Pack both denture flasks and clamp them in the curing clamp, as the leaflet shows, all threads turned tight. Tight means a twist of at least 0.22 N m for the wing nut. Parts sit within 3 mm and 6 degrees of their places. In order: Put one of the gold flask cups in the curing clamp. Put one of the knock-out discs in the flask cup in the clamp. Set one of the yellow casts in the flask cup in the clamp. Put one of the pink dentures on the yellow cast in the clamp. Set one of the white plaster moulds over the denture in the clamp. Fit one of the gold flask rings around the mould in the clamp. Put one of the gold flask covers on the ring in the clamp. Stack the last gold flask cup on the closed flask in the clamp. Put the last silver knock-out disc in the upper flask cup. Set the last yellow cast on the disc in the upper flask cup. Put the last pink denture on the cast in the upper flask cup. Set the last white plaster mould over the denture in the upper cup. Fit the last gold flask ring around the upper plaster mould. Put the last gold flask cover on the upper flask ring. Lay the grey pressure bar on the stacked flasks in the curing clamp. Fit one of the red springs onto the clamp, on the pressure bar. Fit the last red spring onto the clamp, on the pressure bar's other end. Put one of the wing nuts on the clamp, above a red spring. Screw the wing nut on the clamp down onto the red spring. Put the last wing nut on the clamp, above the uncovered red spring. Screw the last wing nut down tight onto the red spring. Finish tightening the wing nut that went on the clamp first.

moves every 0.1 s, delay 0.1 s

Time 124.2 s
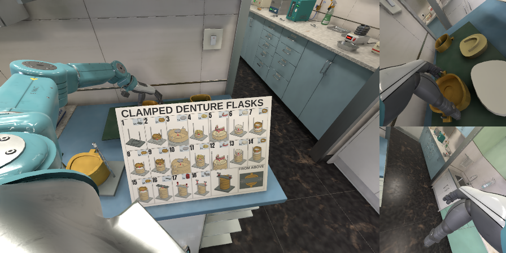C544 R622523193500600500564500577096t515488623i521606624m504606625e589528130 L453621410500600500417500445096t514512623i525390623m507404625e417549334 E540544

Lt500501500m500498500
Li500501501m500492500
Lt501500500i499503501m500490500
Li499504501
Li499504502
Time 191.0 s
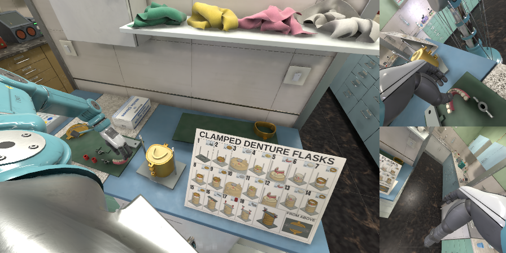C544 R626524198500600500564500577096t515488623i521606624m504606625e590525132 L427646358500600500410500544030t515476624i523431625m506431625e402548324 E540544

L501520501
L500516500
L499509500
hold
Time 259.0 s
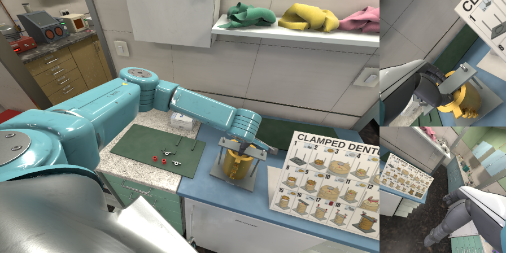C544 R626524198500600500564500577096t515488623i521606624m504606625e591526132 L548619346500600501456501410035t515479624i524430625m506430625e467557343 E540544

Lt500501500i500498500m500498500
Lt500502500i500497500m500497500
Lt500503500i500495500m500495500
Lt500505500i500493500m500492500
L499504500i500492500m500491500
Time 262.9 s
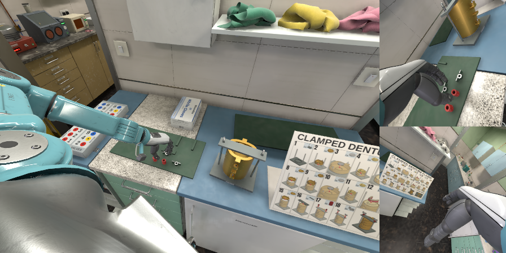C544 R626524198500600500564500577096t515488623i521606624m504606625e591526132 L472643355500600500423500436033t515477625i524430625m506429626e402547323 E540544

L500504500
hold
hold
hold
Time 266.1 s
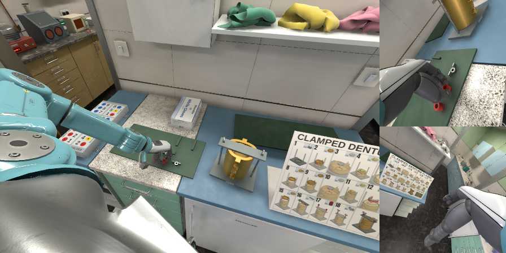C544 R626524198500600500564500577096t515488623i521606624m504606625e591526132 L472654356500600500423500436009t516467624i524442625m506444625e406552327 E540544

Lt501487496
L500495500
L500486500
L502473500
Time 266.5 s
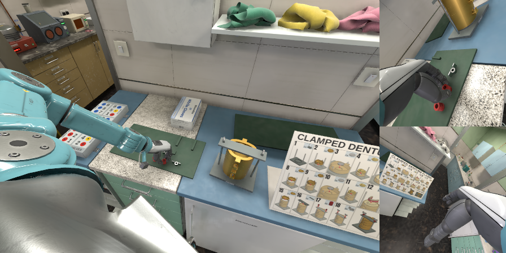C544 R626524198500600500564500577096t515488623i521606624m504606625e591526132 L472653355500600500423500436009t516467624i523442626m506444625e406552327 E540544

L506460500500502500500
L515454500500504500500
L525454499500505500500
L534458498500505500500t500487496i499507497m500507497
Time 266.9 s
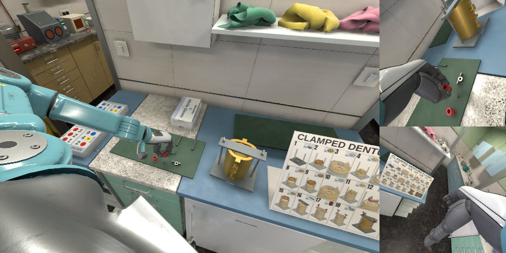C544 R626524198500600500564500577096t515488623i521606624m504606625e591526132 L475638356500600500422500438009t516467624i523443626m506444625e401546323 E540544

L541462498500506500500
L546466498500506500500
L547469498500506500500e525502522
L548471498499506500500e530499524
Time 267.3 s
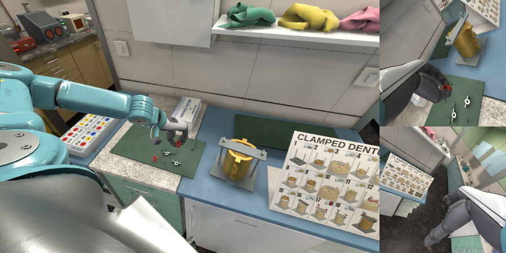C544 R626524198500600500564500577096t515488623i521606624m504606625e591526132 L491621355500600500417500444009t515467624i524443625m507444625e405546327 E540544

L548470499500506500500
L548471499500506500500
L549472498500505499500
L548478498500505499500
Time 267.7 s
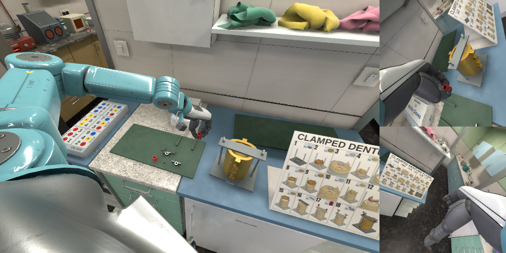C544 R626523198500600500564500577096t515488623i521606624m504606625e591526132 L512609354499600500412499452009t515467624i524443625m507444625e419545337 E540544

L547487499500504500500
L536499499500503500500
L519510499
L506512500500501499500t501487496m499508496
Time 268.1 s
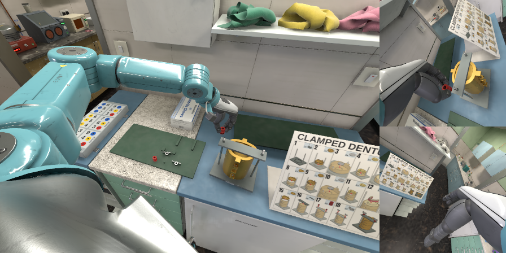C544 R626524198500600500564500577096t515488623i521606624m504606625e591526132 L530603353499600500410499457009t515467624i524443625m507444625e436545343 E540544

hold
L500502500
Li499506498
hold
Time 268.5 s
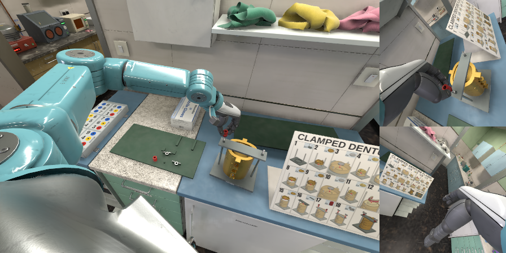C544 R626523198500600500564500577096t515488623i521606624m504606625e591526132 L532606353500600500409500458008t515467624i524443625m506444625e438546344 E540544

hold
hold
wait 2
L500500500501500500500
L499502500502501500500
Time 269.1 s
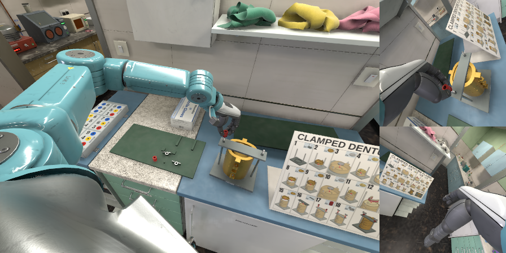C544 R626523198500600500564500577096t515488623i521606624m504606625e591526132 L532606353500600500409500458008t515467624i524443625m506444625e438546344 E540544

L499504500
L500505500
L500506500
L500506500
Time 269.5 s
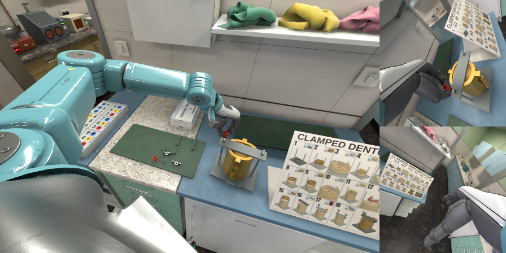C544 R626523198500600500564500577096t515488623i521606624m504606625e591526132 L532608353500600501409501459008t515467624i524443625m506444625e438547344 E540544

L500506500
L500505500
L500506500
L500506500
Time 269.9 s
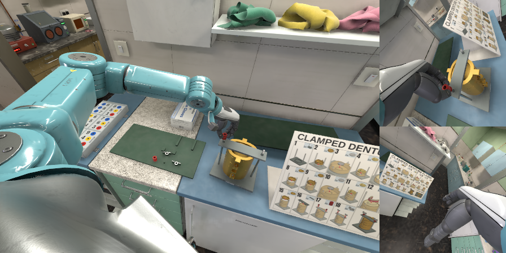C544 R626523198500600500564500577096t515488623i521606624m504606625e591526132 L532610353500600501409501459008t515467624i524443625m506444625e438548344 E540544

L500506500
L500506500
L500506500
L500505500
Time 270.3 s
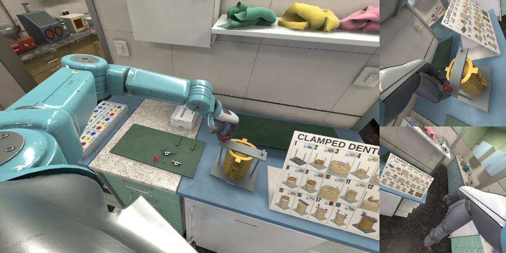C544 R626523198500600500564500577096t515488623i521606624m504606625e591526132 L532613353500600501409501459008t515467624i524443625m506444625e438549343 E540544

L500505500
L500505500
L500504500
L500503500
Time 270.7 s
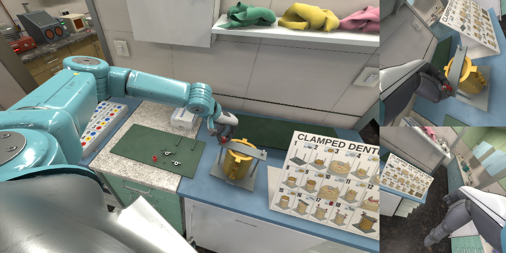C544 R626523198500600500564500577096t515488623i521606624m504606625e591526132 L532615353500600501409501459008t515467624i524443625m506444625e438550343 E540544

L500503500t501486496m499508496
Lt501484495i498507497m499509495
L500500500t502482494i498508497m499510495
Lt502481493i498509497
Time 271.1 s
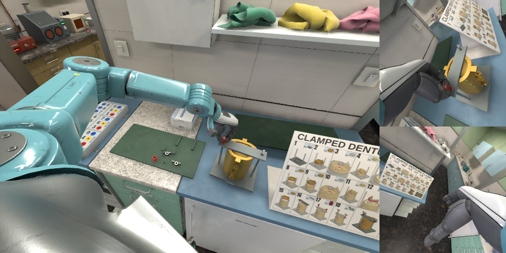C544 R626523198500600500564500577096t515488623i521606624m504606625e591526133 L532615353500600502409501459008t515467624i524443625m506445624e439550344 E540544

Lm500510495
hold
hold
hold
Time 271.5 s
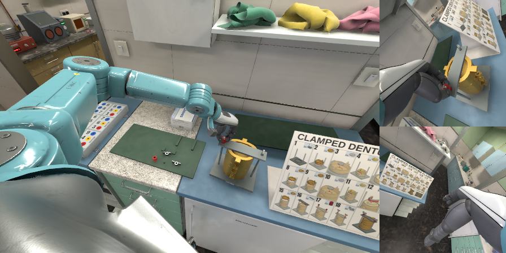C544 R626523198500600500564500577096t515488623i521606624m504606625e591526133 L532615353500600501409501459008t516466624i524443625m506445625e439550343 E540544

Lt500483495i498509497m499509496
Lt500492498i499504499m500504498
Lt500501500i500499500m500499500
hold
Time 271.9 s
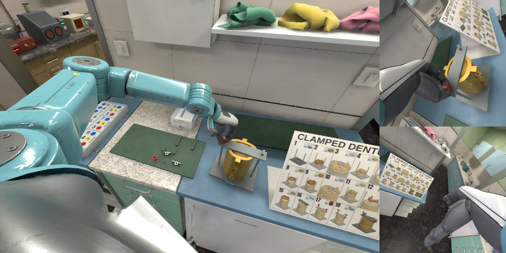C544 R626523198500600500564500577096t515488623i521606624m504606625e591526133 L532615353500600501409501459009t516467624i524443626m506445625e438550343 E540544

Lt500501500i500498500m500498500
Lt500501500i500498500m500498500
Lt500503500i500496500m500496500
Lt500510500i500488500m500486500
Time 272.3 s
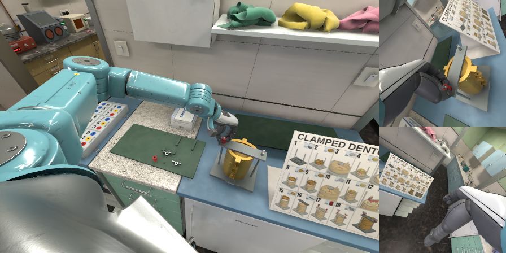C544 R626523198500600500564500577096t515488623i521606624m504606625e591526132 L532615353500600501409501459013t516469624i525440626m506442625e438550343 E540544

Lt499509500i499489500
Lt499505500i499493500m500491500
hold
hold
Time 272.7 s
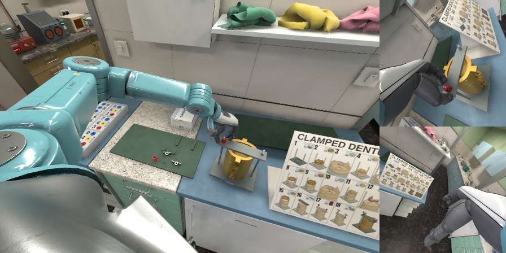C544 R626523198500600500564500577096t515488623i521606624m504606625e591526132 L532615353500600501409501459034t515478624i524429626m506429625e439550343 E540544

L500499500
L500492500
L500481500
L498468501500499500500
L494458501500498501500
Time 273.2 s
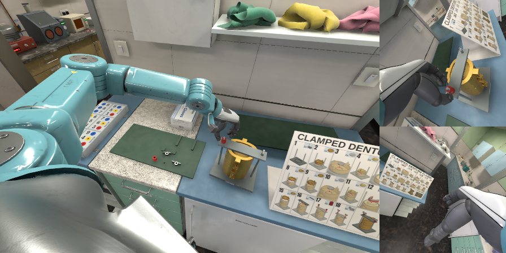C544 R626523198500600500564500577096t515488623i521606624m504606625e591526132 L532610353500600501409501459034t515477624i524429626m506429625e438549343 E540544

L482461501500497500500
L468475502500497500500
L458497504500496500500
L456516504499496500500
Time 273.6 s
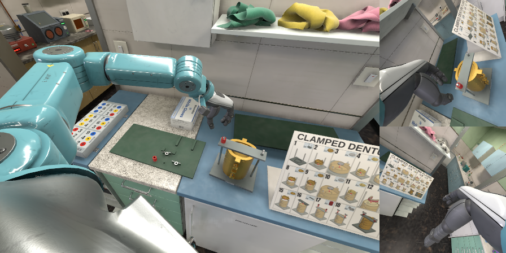C544 R626524198500600500564500577096t515488623i521606624m504606625e590526133 L524597354500600502410501456034t515477624i524429626m506429625e429543341 E540544

L457528503499496501500
L458532503499495501500
L459533503500495500500
L459533504500495500500
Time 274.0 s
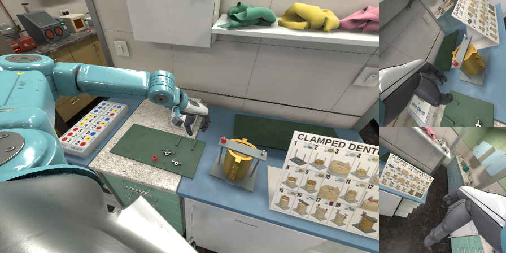C544 R626523198500600500564500577096t515488623i521606624m504606625e591526132 L504608355500600501414500449034t515477624i524429626m506429625e414545334 E540544

L458533504500495500500
L459533504500495500500
L459533503500496500500
L459532503499496501500
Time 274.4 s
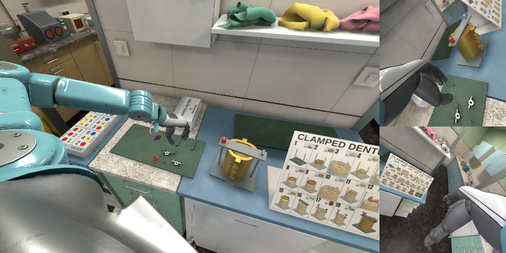C544 R626523198500600500564500577096t515488623i521606624m504606625e591526132 L487622357500600501418501443034t515477624i524429626m506429625e404545325 E540544

L459532503499496500500
L459533504500495500500
L463533503500496500500
L468531503500497500500
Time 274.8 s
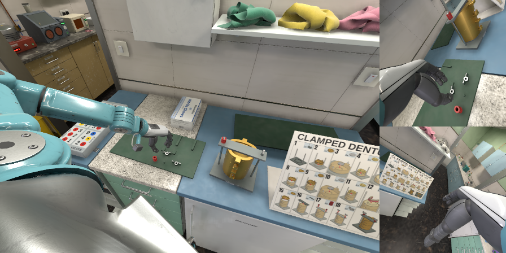C544 R626523198500600500564500577096t515488623i521606624m504606625e591526132 L469636358500600500422500438034t515477624i524429626m506429625e398543320 E540544

L477525502500498500500
L488519501
L495511500
L499504500
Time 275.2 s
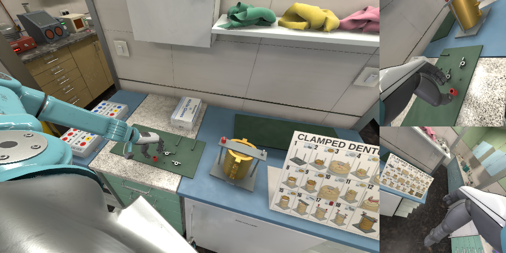C544 R626523198500600500564500577096t515488623i521606624m504606625e591526132 L461646359500600500423500436034t515477624i524429626m506429625e399545320 E540544

hold
hold
hold
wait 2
L501509500
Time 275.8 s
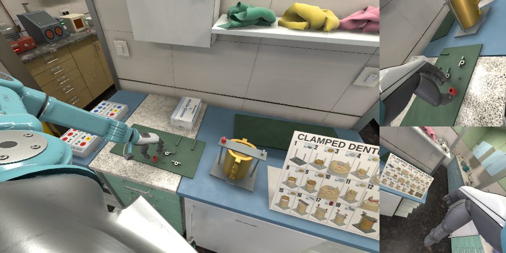C544 R626523198500600500564500577096t515488623i521606624m504606625e591526132 L461646359500600500423500436034t515477624i524429626m506429625e399545321 E540544

L501518501500499501500
L501519501
L500515500
L500508499
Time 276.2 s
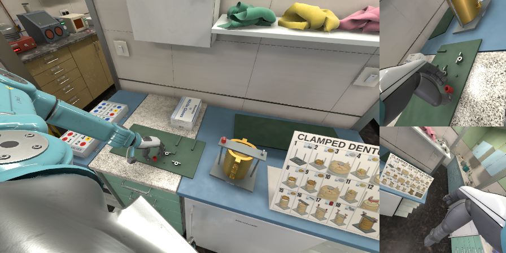C544 R626523198500600500564500577096t515488623i521606624m504606625e591526132 L461652359499600500424499436034t515477624i524429626m506429625e402548323 E540544

hold
hold
hold
hold
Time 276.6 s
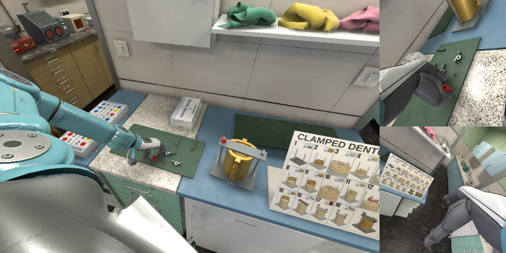C544 R626523198500600500564500577096t515488623i521606624m504606625e591526133 L461654359499600500424500435034t515477624i524429626m506429625e403549324 E540544

hold
Lt500497500i500504500m500502500
Lt500495500i500506500m500504500
Lt500495500i500506500
Lt500496500i500506499m500504500
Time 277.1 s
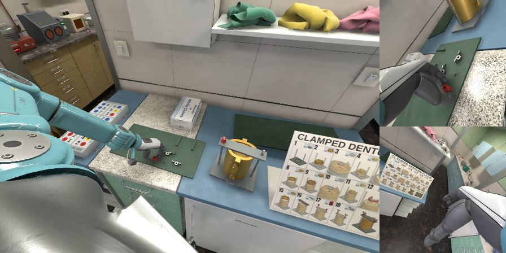C544 R626523198500600500564500577096t515488623i521606624m504606625e591526132 L461654359499600500424499436027t515474624i524433626m506432625e403549324 E540544

Lt500496500i500506499m500504500
Lt500496500i500505500m500504500
Lt500496500m500504500
Lt500496500i500504500m500504500
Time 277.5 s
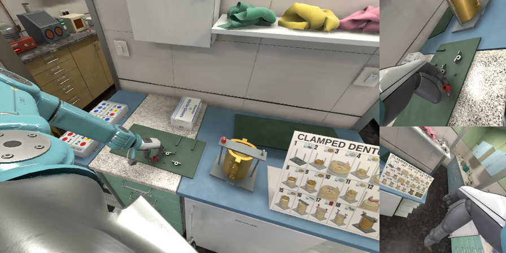C544 R626523198500600500564500577096t515488623i521606624m504606625e591526132 L461653359499600500424499436016t516469624i524440625m506436625e403549324 E540544

Lt500496500i500505500m500504500
Lt500501500i500503500m500504500
Li500499500m500504501
Lt500498499i500502499m500499500
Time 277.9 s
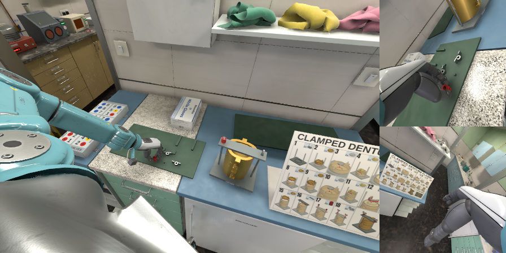C544 R626523198500600500564500577096t515488623i521606624m504606625e591526133 L461653359499600500424500436012t515468625i524443626m506440625e403549324 E540544

Lt501489497i499505498m500502498
Lt501483495i498508497m500504497
Lt501487497i498507498
Lt502487497i498508498m499505498
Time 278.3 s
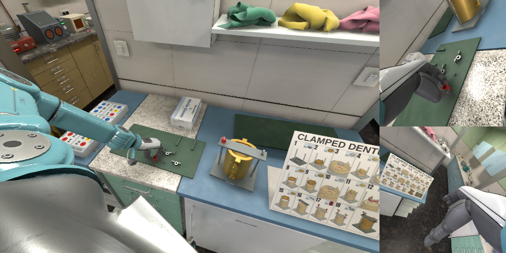C544 R626523198500600500564500577096t515488623i521606624m504606625e591526132 L461654359499600500424499436009t515466624i524443625m507441625e403549324 E540544

Lt502487496i498509497m499506497
hold
Lm500505498
L500499501t502486495m500505498
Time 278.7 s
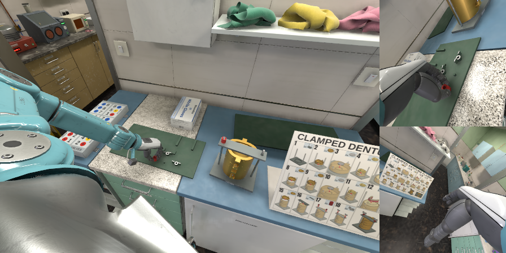C544 R626523198500600500564500577096t515488623i521606624m504606625e591526133 L461653359499600500424499436008t515466624i524443626m506442624e403549324 E540544

L500491501
L501481501t502485495m500506498
L504470500t502484494i498510496
L508462498500502500500t503483494m500507497
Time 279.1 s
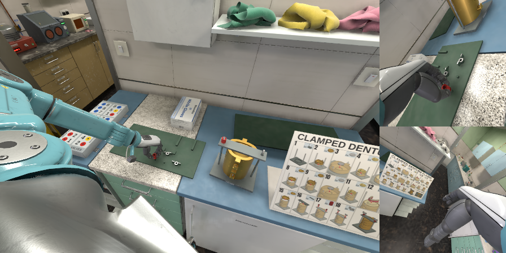C544 R626523198500600500564500577096t515488623i521606624m504606625e591526132 L462648359499600500424499435008t515466624i524443626m506441625e401547323 E540544

L518459496500503500500
L529460493499503500500
L539464491499503500500
L545470490500504500500t502487496i498509497m500505498
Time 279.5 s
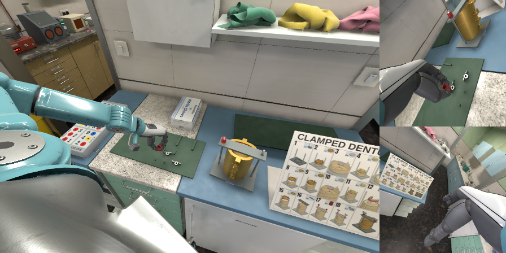C544 R626523198500600500564500577096t515488623i521606624m504606625e591526133 L471631357499600500422499438008t515465624i524443625m506441625e397542319 E540544

L549475490500504500500
L550478490500504499500
L551479490500504499500
L551479490500504500500
